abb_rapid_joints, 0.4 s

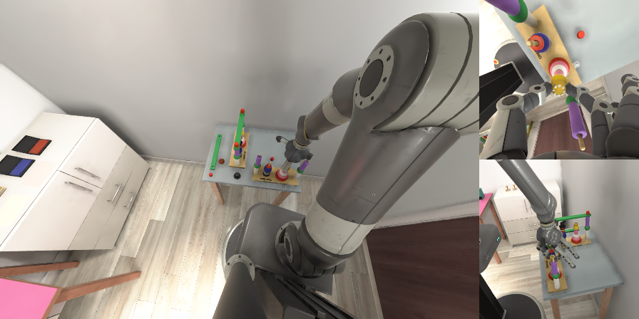R joints -20 16 -12 136 -1 33 15, 420 55 163, 0 0 -100, 93 -36 0, 22, tips 0 -24 175, 30 115 165, 0 21 177, -30 115 165. Torso joints 770. Camera 2 176 871, 46 15 -88, 31 -95 0
MoveAbsJ [-20.2,16.2,-12.3,135.9,-1.5,33.1,15.2], vmax, fine, tool0;
g_MoveTo 21.6;
Set_thumb [0.0,-24.4,175.1];
Set_index [30.3,115.0,164.5];
Set_middle [0.0,20.5,176.9];
Set_ring [-30.3,115.0,164.5];
Set_torso [770.2];

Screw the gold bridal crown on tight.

MoveAbsJ [-23.9,16.5,-16.0,135.8,0.7,33.4,23.2], vmax, fine, tool0;
g_MoveTo 27.0;
Set_thumb [0.0,-26.9,175.1];
Set_index [30.3,119.6,161.0];
Set_middle [0.0,22.6,176.8];
Set_ring [-30.3,119.6,161.2];
